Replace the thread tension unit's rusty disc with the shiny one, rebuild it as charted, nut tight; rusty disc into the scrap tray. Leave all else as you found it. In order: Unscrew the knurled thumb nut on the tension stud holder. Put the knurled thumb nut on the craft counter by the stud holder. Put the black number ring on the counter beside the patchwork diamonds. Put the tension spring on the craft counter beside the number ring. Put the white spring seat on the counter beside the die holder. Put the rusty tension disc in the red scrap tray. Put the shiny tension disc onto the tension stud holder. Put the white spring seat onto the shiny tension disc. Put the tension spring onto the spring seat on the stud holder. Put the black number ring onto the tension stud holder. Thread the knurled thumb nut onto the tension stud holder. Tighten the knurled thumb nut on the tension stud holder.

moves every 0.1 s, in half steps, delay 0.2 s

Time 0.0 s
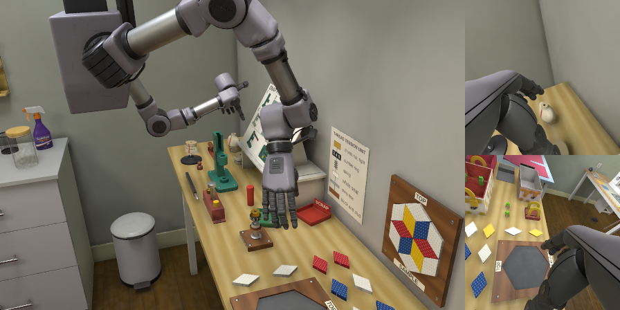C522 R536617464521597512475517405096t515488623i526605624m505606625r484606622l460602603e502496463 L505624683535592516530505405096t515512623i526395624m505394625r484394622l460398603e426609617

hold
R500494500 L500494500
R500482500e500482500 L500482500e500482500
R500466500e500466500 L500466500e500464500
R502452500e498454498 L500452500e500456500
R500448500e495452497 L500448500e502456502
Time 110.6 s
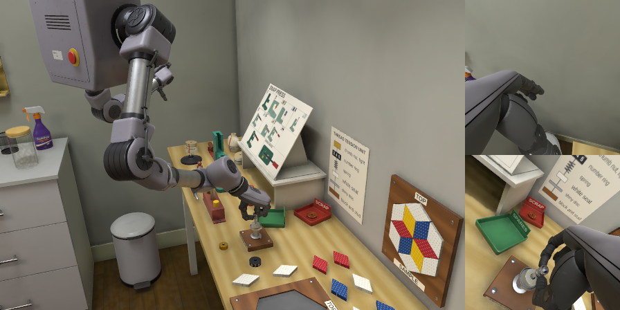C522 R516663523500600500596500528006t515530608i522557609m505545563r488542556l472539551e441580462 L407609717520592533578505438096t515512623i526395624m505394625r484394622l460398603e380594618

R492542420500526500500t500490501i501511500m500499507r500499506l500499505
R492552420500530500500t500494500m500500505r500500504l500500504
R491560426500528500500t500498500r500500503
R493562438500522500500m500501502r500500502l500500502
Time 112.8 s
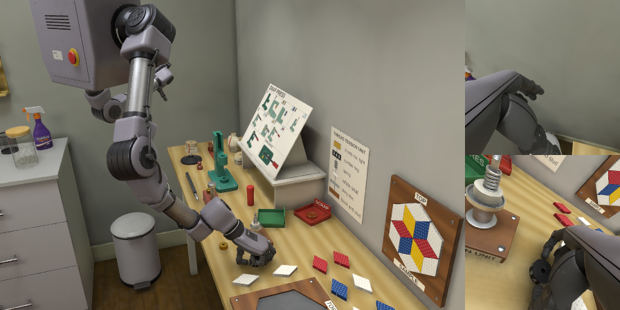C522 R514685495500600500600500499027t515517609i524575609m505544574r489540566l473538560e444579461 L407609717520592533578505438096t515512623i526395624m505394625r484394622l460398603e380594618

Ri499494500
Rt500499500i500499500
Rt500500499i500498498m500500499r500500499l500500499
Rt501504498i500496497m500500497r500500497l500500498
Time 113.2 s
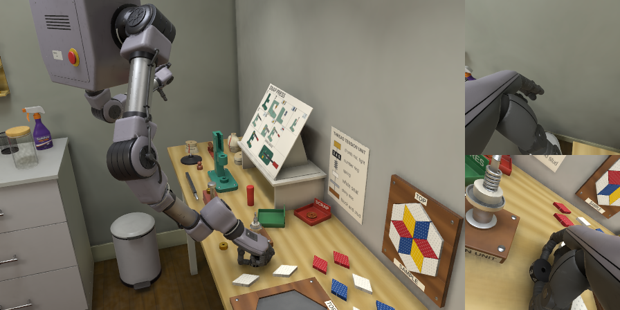C522 R514685495500600500600500499019t515522609i523569611m505544574r489540566l473538560e444579461 L407609717520592533578505438096t515512623i526395624m505394625r484394622l460398603e380594618

R500498500t501506498i500494497l500500497
R500484500m500500497r500500497
R500468502t501506499i500494499m500500497r500500497l500500498
R502446510500496500500m500500497l500500498
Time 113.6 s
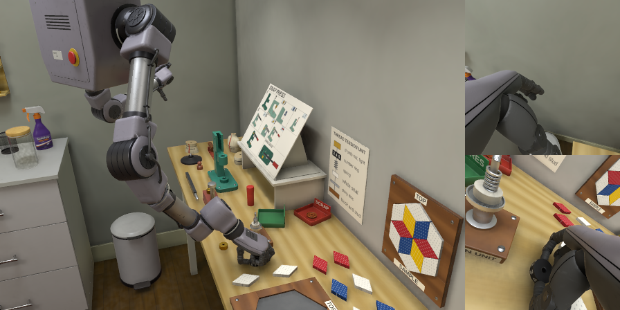C522 R514684495500600500600500499018t515523608i523568609m505544572r489540564l473538558e444579461 L407609717520592533578505438096t515512623i526395624m505394625r484394622l460398603e380594618

R502428524500490500500t500506499m500500497r500500497l500500498
R503418542500480500500t500507499i499493498m500500497l500500498
R506418558500474500500t501507498m500500497r500501497l500501498
R507422572500472500500
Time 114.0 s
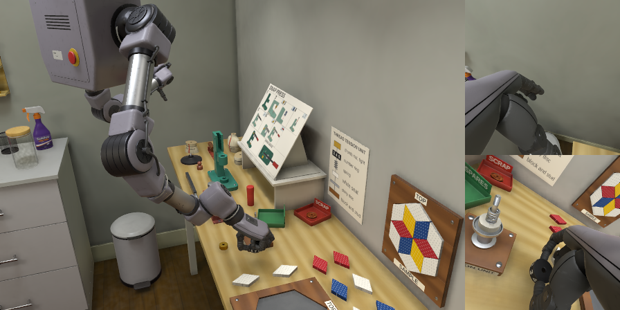C522 R514671499500600500600500504018t515523608i523568610m505544568r489540560l473538555e443573455 L407609717520592533578505438096t515512623i526395624m505394625r484394622l460398603e380594618

R506434578500474500500m500500497r500501498l500501498
R506452580500480500500
R507472572500486500500
R505496550500492500500m500501499r500501499l500501499
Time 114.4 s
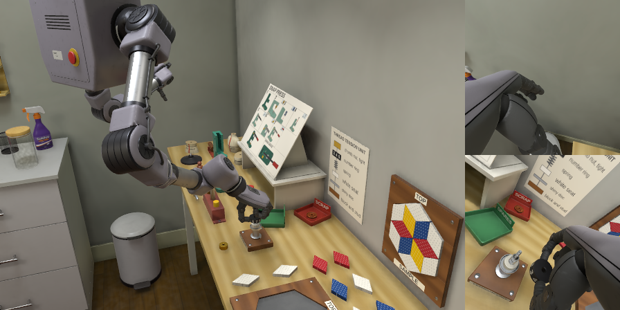C522 R515656514500600500597500523017t515523608i523568610m505544564r488541557l473539552e445570451 L407609717520592533578505438096t515512623i526395624m505394625r484394622l460398603e380594618

R503512526
R501514508
R500506502
hold
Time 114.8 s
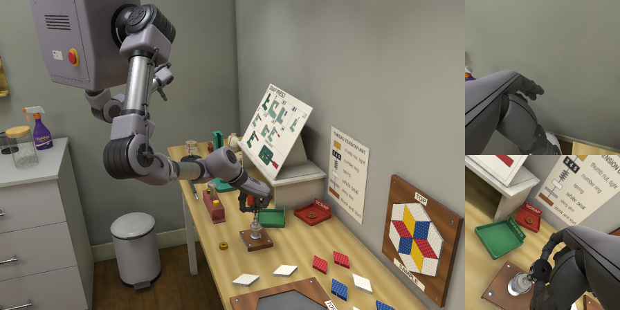C522 R516655523500600500596500528018t515524608i523568610m505545563r488542556l472540551e443577459 L407609717520592533578505438096t515512623i526395624m505394625r484394622l460398603e380594618

hold
R500506500
R498512500
R498514500
R498516498
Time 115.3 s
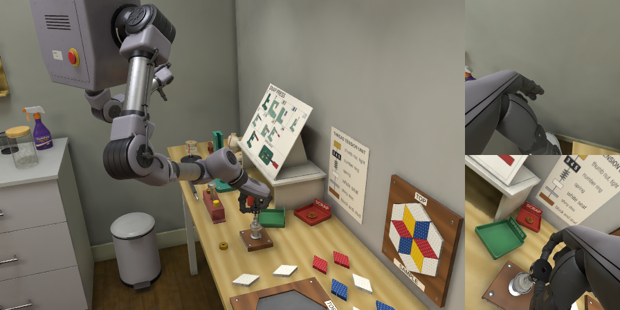C522 R516656524500600500596500528018t515524608i523568610m505545563r488542556l472540551e442578459 L407609717520592533578505438096t515512623i526395624m505394625r484394622l460398603e380594618

R500524498
R500528500
R500518502
hold
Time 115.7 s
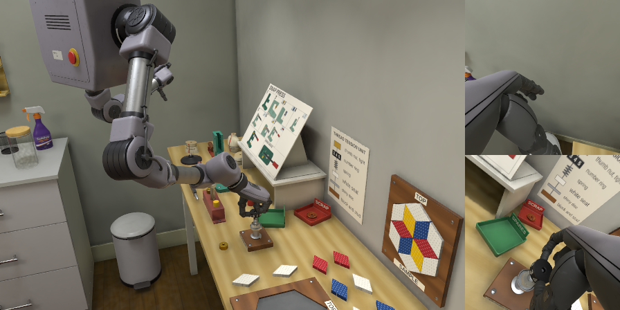C522 R516659523500600500596500528018t515524608i523568610m505545563r488542556l472540551e441580462 L407609717520592533578505438096t515512623i526395624m505394625r484394622l460398603e380594618

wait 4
Rt501505499i500494498r500501500
Rt500502500i500498500r500501500
Rt500499500i500501500r500499500
Rr500499500
Rt500499500i500501500
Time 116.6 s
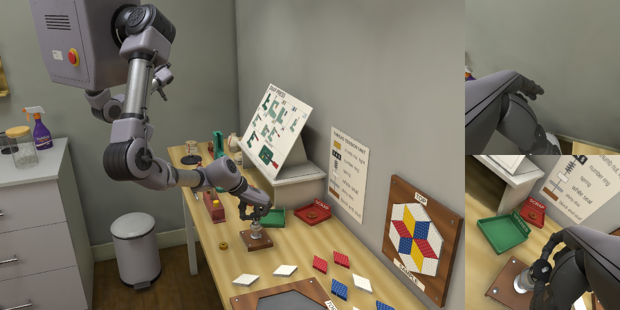C522 R516662524500600500596500528019t515523608i523569611m505545563r488543556l472540551e441581463 L407609717520592533578505438096t515512623i526395624m505394625r484394622l460398603e380594618

Rt500499500i500501500
Rt500496500i500503500
Rt500494500i500505500
Rt500497500m500499502r500500502l500499502
Ri500502499m500499506r500499505l500499504
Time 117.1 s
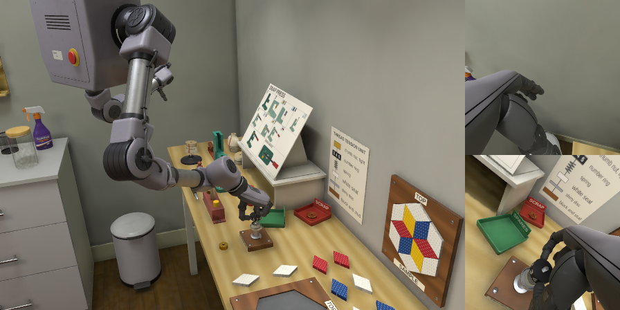C522 R516662524500600500596500528024t515520608i523572610m505545563r488542556l472540551e441581463 L407609717520592533578505438096t515512623i526395624m505394625r484394622l460398603e380594618

R500498500t501501500r500499505l501498505
R500488500m500500506r500499506l500499505
R498474498m500500506r500499505l500499504
R483464495500502500500r500499504
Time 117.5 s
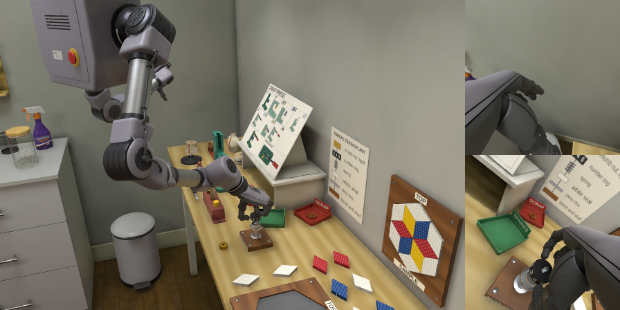C522 R516662524500600500596500528026t515518608i523575610m505544568r488541560l473538555e441581463 L407609717520592533578505438096t515512623i526395624m505394625r484394622l460398603e380594618

R464460490500504500500m500500503
R438474485500510500500r500500501l500500501
R421492479500516500500
R417518480500520500500
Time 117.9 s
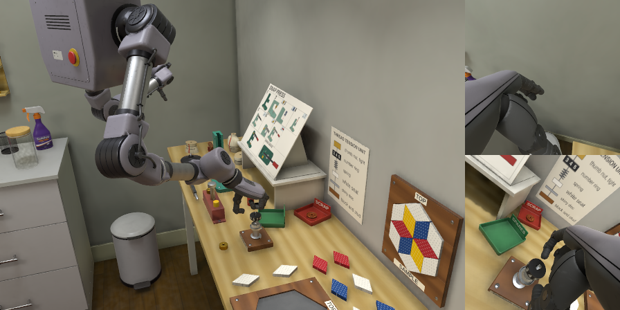C522 R512655523500600500596500526026t516518608i523575609m505544574r489540565l473537559e438577459 L407609717520592533578505438096t515512623i526395624m505394625r484394622l460398603e380594618

R425544481500522500500
R440566484500524500500
R456578490500522500500
R475578494500516500500
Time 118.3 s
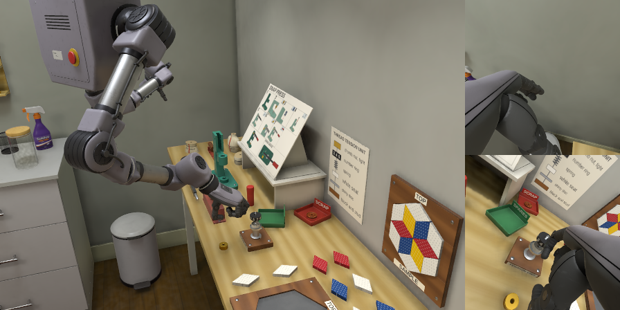C522 R494660518500600500599500510026t516518608i523575609m505544574r489540566l473537560e420574463 L407609717520592533578505438096t515512623i526395624m505394625r484394622l460398603e380594618

R485574497500512502500
R493556497
R498536498502502500500
R502518498
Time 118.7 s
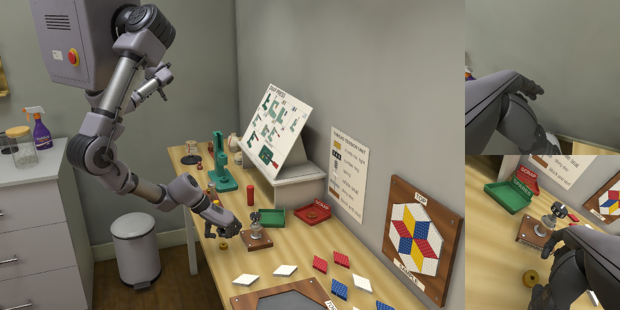C522 R489677517500600500600500499026t516518608i523575609m505544574r489540566l473537560e417579472 L407609717520592533578505438096t515512623i526395624m505394625r484394622l460398603e380594618

hold
hold
hold
R500508498t500503500i500498500
R502518498t500502500i500499500
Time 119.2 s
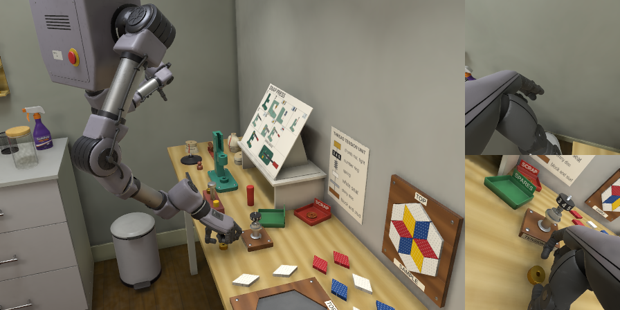C522 R489680516500600501600500499026t516518608i523575609m505544574r489540566l473537560e419581473 L407609717520592533578505438096t515512623i526395624m505394625r484394622l460398603e380594618

R504522499t500505499i500496499m500500499r500500499l500500499
R502520502t500501500i500500501m500500501r500500501l500501500
R500512500t500502500i500498500m500500499r500500499l500500499
Rt500499500i500500501m500500501r500500501l500500501
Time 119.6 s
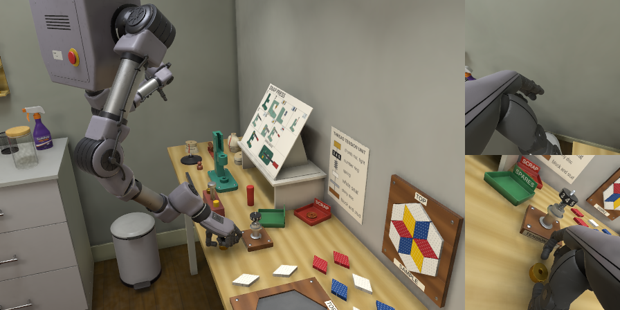C522 R489682516500600500600500499023t516520608i523573609m505544574r489540566l473537560e420582474 L407609717520592533578505438096t515512623i526395624m505394625r484394622l460398603e380594618

Ri500499500
Rt500499500
Rt500501501i500498500
Rt500505501i500495500
Rt500505500i500495500
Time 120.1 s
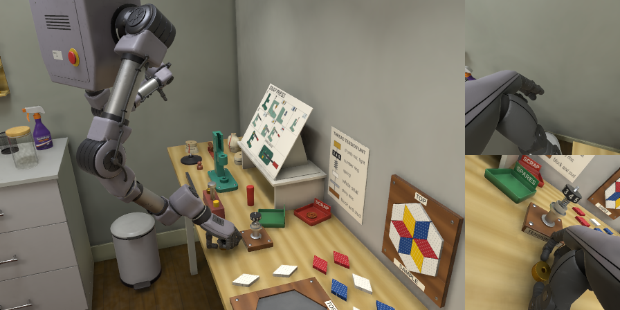C522 R489685516500600501600500499021t516521608i523572610m505544575r489540566l473538560e421583474 L407609717520592533578505438096t515512623i526395624m505394625r484394622l460398603e380594618

Ri500495500
Ri500495500
Rt500501500i500495500
Rt500498500i500499499
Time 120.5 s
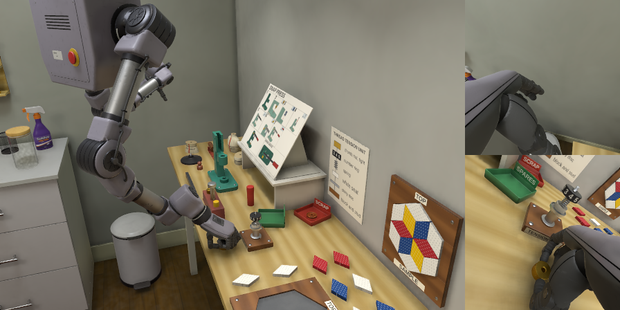C522 R489685516500600501600500499014t516526608i523566610m505544575r489540566l473538560e421583474 L407609717520592533578505438096t515512623i526395624m505394625r484394622l460398603e380594618

Rt500502499i500497498m500500498r500500498l500500498
Rt501506497i500494496m500500497r500500497
Rt501508497m500500497r500500497l500500497
R500498500t501509497i500492497m500500497r500500497
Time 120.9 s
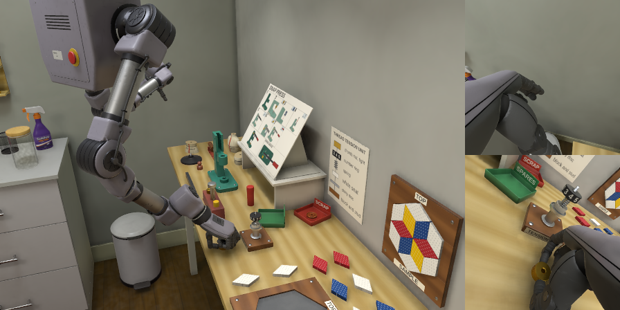C522 R489685516500600501600500499013t516525608i522563609m505544574r489540565l473538559e421583474 L407609717520592533578505438096t515512623i526395624m505394625r484394622l460398603e380594618

R502486500m500500497r500500497l500500498
R502472502500494500500t501508498m500500497r500500497l500500498
R505460503500476500500m500500497r500500497l500500498
R511454502500458500500i499491496m500500497r500501497l500500498
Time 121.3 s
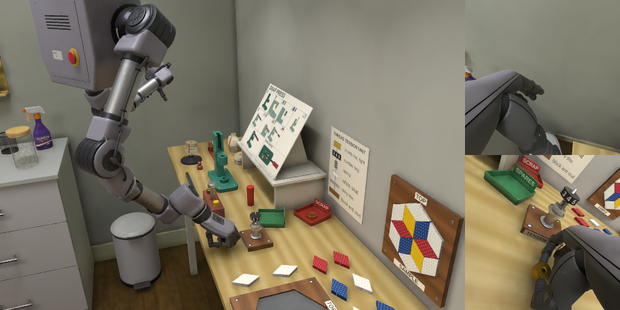C522 R489683516500600501600500499011t515527608i522563609m505544570r489540562l473538557e421582474 L407609717520592533578505438096t515512623i526395624m505394625r484394622l460398603e380594618

R514456501498440500500
R515462505500430500500m500500497r500501498l500501498
R516470507500430500500
R515476505500438500500
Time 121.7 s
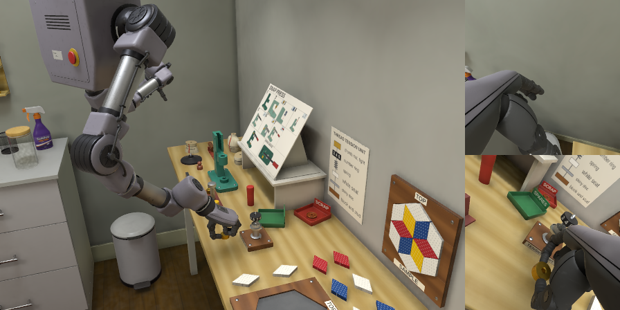C522 R491674517500600500596500528011t515527608i522563610m505544566r488541558l473538554e422577465 L407609717520592533578505438096t515512623i526395624m505394625r484394622l460398603e380594618

R513480506500442500500m500501498r500501499l500501498
R513482506500438500500
R513482506500434500500
R513480506500430500500
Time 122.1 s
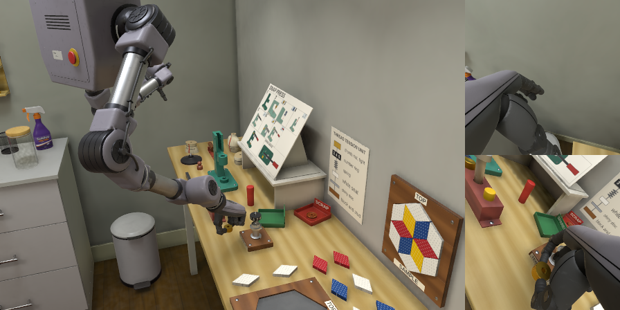C522 R495668518500600500568500573012t515527608i522563610m505544563r488542557l472539552e431572456 L407609717520592533578505438096t515512623i526395624m505394625r484394622l460398603e380594618

R514478508500422500500
R516478507498418502500
R517480507498420502500
R517480507500418502500
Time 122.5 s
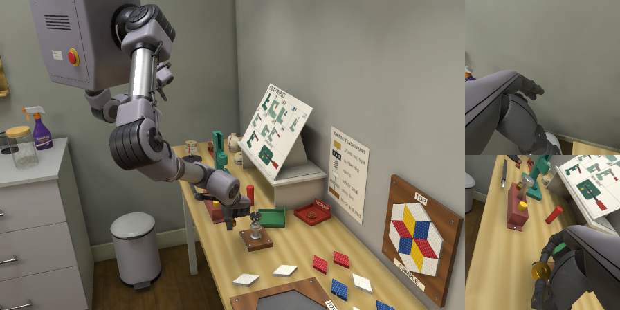C522 R498664520501600500521500598012t515527608i522563610m505545563r488542556l472539551e451566448 L407609717520592533578505438096t515512623i526395624m505394625r484394622l460398603e380594618

R517482507500418502500
R519482507498420502500
R520482509498418502500
R521482506500420502500
